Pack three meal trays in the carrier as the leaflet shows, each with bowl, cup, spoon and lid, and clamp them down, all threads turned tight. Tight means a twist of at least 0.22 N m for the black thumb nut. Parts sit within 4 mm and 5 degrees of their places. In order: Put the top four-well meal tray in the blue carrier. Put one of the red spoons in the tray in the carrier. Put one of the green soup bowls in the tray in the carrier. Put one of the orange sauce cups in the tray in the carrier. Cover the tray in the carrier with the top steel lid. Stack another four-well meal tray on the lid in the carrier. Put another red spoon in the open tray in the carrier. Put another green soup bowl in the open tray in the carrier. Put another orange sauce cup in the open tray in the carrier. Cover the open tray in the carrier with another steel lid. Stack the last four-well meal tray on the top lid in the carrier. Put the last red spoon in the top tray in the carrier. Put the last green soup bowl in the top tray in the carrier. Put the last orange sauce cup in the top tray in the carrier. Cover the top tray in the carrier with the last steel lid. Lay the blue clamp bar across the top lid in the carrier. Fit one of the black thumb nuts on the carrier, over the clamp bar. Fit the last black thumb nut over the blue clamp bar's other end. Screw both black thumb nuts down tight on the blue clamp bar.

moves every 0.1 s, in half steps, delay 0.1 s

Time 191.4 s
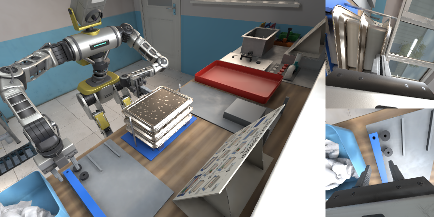C537 R399637343500600500568500574050e352565394 L471621447574502432502400499004e483619532

hold
hold
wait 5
L500502500
hold
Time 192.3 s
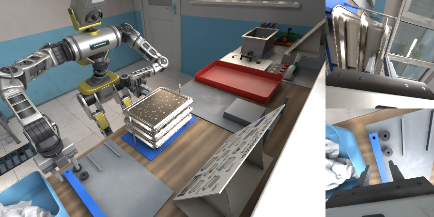C537 R399637343500600500568500574050e352565394 L471621447574502432501400499024e484619532

hold
hold
L491500509
L480498518
L471496525
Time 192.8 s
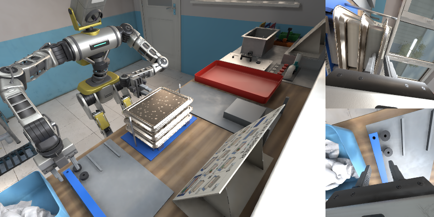C537 R399637343500600500568500574050e352565394 L470622447574502432501400499024e483619532

L469490522502500502500e484516502
L471478506511500511500
L475468487518502518500
L488464470521504523500
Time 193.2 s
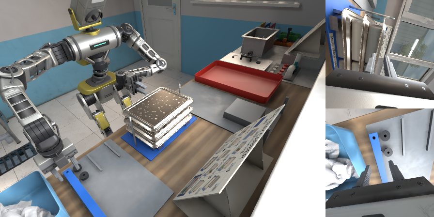C537 R399637343500600500568500574050e352565394 L463618451573510432507400494024e479622530

L500468466525504527500
L510476471527504528500
L519480478527504526500
L530486490527504528500
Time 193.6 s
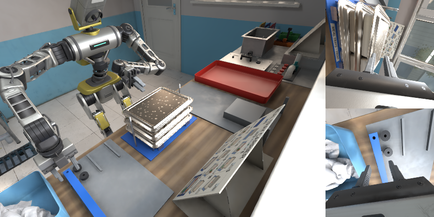C537 R399637343500600500568500574050e352565394 L463612444567536435526407475024e479619521

L540492503527504528500
L548496518525504525500
L553498531527504526500
L557498543527504526500
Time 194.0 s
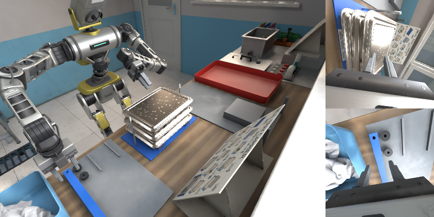C537 R399637343500600500568500574050e352565394 L473610446555561443542420456024e482616523

L560500552527504526500e543468542
L561500558527506526500e557448556
L562498564527504526500e562434568
L564498571529504526500e557426578
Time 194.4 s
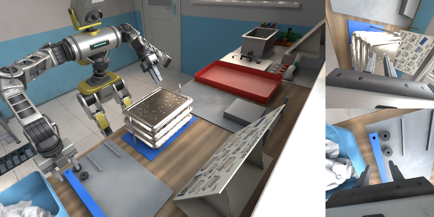C537 R399637343500600501568500574050e352565394 L486610458540580455553440440024e494606535

L565496577529504526500e548422583
L564496581529504526500e536422583
L564496583529504524500e524426578
L566496583529506524500e515426570
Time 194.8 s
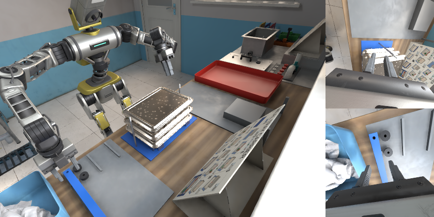C537 R399637343500600501568500574050e352565394 L500609474522594474561466428024e502589553

L566496583529504524500e509430560
L563494578528504522500e504436545
L554494569524504519500e500452534
L538496549516502514500e500468516
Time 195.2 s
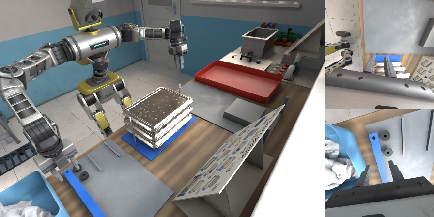C537 R399637343500600500568500574050e352565394 L514608492505600494562492422024e503576563

L523498529509500507500e499484510
L510500513506500503500e500494504
hold
hold
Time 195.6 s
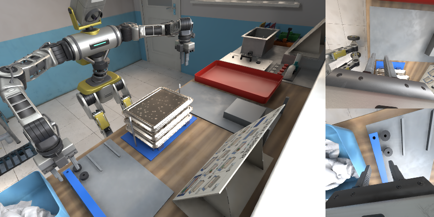C537 R399636343500600500568500574050e352565394 L519607498499600500561500421024e503573565

hold
L500500500 B502500500
B510500500
B525500500
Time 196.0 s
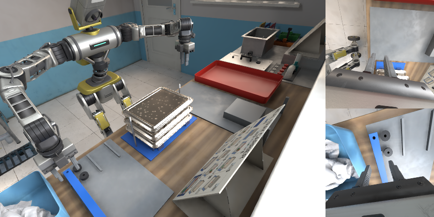C537 R399637343500600500568500574050e352565394 L519607498500600500561500421024e503574564

B539500500
B546500500
B544500500
B534500500
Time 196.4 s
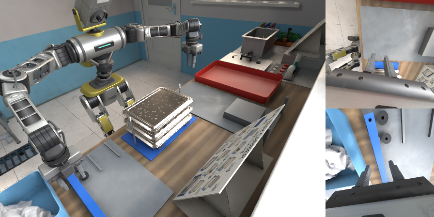C537 R410637332500600500568500574050e362565384 L530607487500600500561501421024e513574554

B517500500
hold
hold
hold
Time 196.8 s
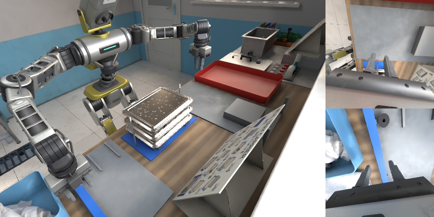C537 R417637326500600501568500574050e369565378 L536607481500600500561501421024e520574548

hold
hold
hold
R500512500
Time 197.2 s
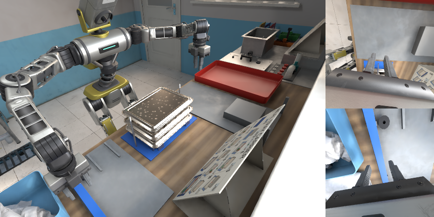C537 R416637326500600500568500574050e369565378 L536607481500600500561501421024e520574548

R500526500
R498540502
R498550500
R498552500
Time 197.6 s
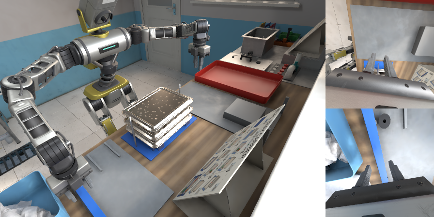C537 R416642326500600501568500574050e369567378 L536607481500600500561501421024e520574548

R500546500
R500536500
R500526500
R500516500
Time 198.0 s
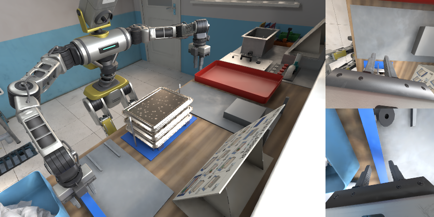C537 R416652326500600501568500574050e372573378 L536607481500600500561501421024e520574548

R500508500
hold
hold
R500500500498500500460
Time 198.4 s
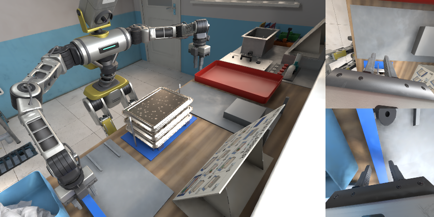C537 R416654326500600500568500574050e372574378 L536607481500600500561501421024e520574548

R500500500498500500460
R500500500500500500467
hold
hold
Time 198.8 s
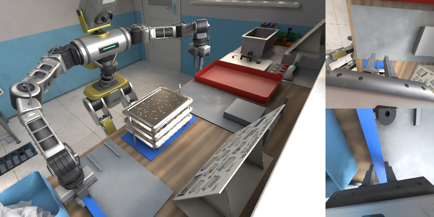C537 R416654326500600500568500574027e372574378 L536607481500600500561501421024e520574548

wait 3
R498488500
R500474502
R507452511500496500500
R517436524500488500500
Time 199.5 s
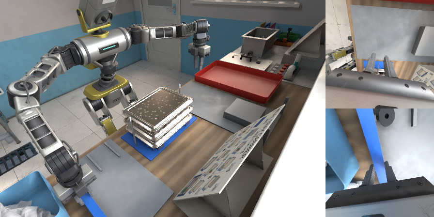C537 R417649327500600500567500575027e370571377 L536607481500600500561501421024e520574548

R529428542500480500500
R541428560500472500500
R548432570502466500500
R549438573502466500500e500464504
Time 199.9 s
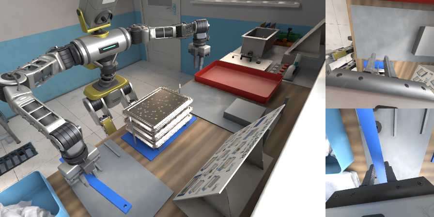C537 R423635337500600499553500585027e366564378 L536607481500600500561501421024e520574548

R549442573500466500500e505462505
R551442575500464500500
R553442577502464500500
R553446577502464500500
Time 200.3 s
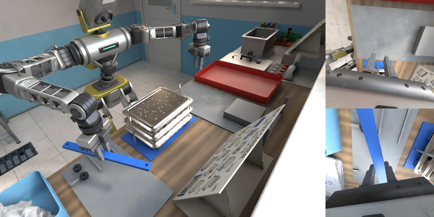C537 R434622353500600499529500596027e367557379 L536607481500600500561501421024e520574548

R553450577500464500500
R553452577500464500500
R553458577500464500500
R553464577500464500500
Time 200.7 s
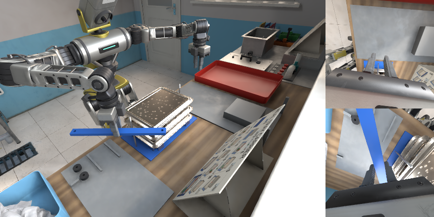C537 R448610372500600499498501600027e376550380 L536607481500600500561501421024e520574548

R553470575500462500500e549474514
R551476575502462500500
R551482577502464500500
R553488577500464500500
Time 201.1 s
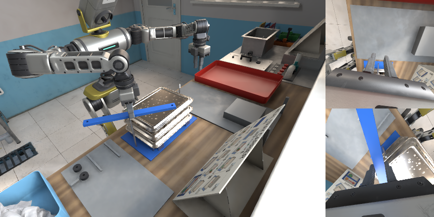C537 R458605387500600500473500596027e384546383 L536607481500600500561501421024e520574548

R553494577500464500500
R551498575500464498500
R551500575500464498500
R549502573500464500500
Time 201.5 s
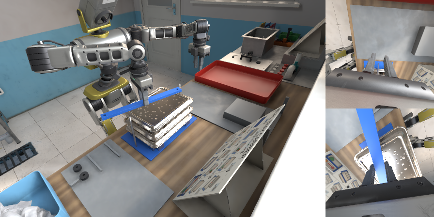C537 R470604406500600499445501584027e401545388 L536607481500600500561501421024e520574548

R548506570500466500500
R543512562502470500500
R529514544502478500500
R515514524500488498500e519500512
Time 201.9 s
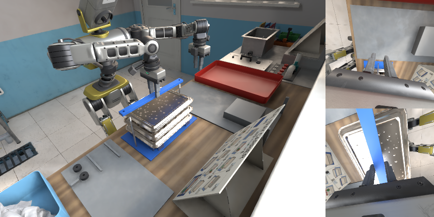C537 R479606418499600500429500570027e410547393 L536607481500600500561501421024e520574548

R507510509
hold
hold
hold
R498506500
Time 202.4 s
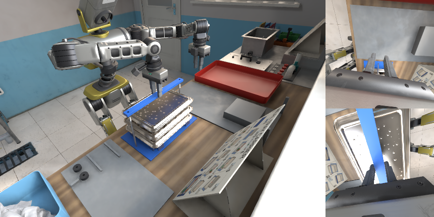C537 R480608420500600500427500568027e413547395 L536607481500600500561501421024e520574548

R498514500
R500518500
R500520502
R500518502
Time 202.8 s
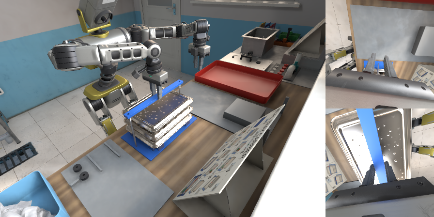C537 R480611420500600500427500568027e413549395 L536607481500600500561501421024e520574548

R500512500
R500508500
hold
hold
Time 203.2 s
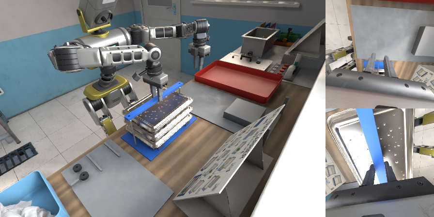C537 R480613420500600500427500568027e413550394 L536607481500600500561501421024e520574548

hold
R500510500
R498520500
R498522500
R500516498
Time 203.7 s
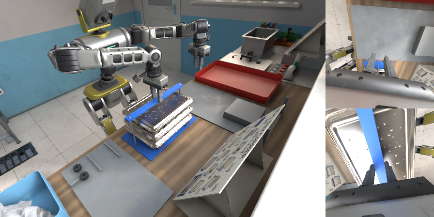C537 R480616420501600500426500568027e413551394 L536607481500600500561501421024e520574548

R502510496500500502500
R503508494
R499510496
R494510497
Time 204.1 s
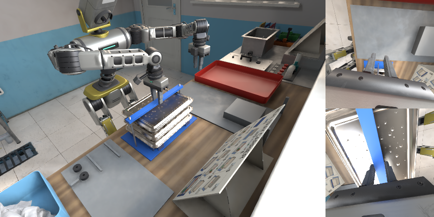C537 R480617420500600500426500568027e414552394 L536607481500600500561500421024e520574548

R492512501
R493512505
R497514506
R503514504
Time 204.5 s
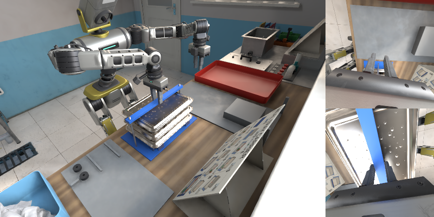C537 R480617420501600500426501568027e413551394 L536607481500600500561500421024e520574548

R502516502
R498516498
hold
hold
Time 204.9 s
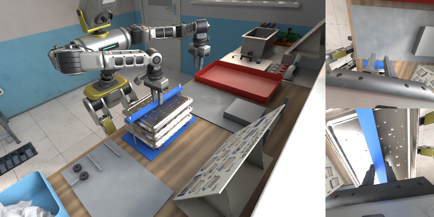C537 R480619421500600500426500568028e414552394 L536607481500600500561501421024e520574548

hold
hold
R500502500500500502513
hold
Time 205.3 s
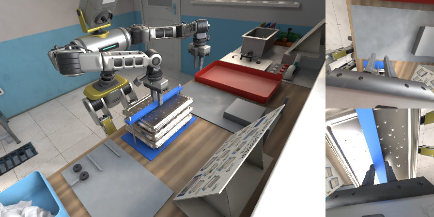C537 R480619420500600501426500568028e414553394 L536607481500600500561501421024e520574548

R500500500
R500498500498500500500
R500492500
R500484500
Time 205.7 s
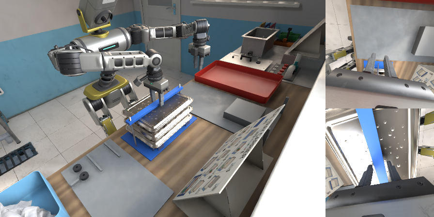C537 R480619420500600500427500568040e414552394 L536607481500600500561501421024e520574548

R496472498
R489462495500498500500
R469462488500492500500
R444474477500486500500
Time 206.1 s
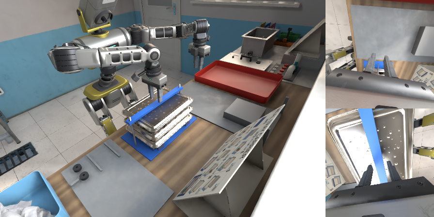C537 R477612419500600500425500566040e410549393 L536607481500600500561501421024e520574548

R421490468500482500500
R408498462502480500500
R402504459502478500512e402502461
R403506456500476502500e401502469
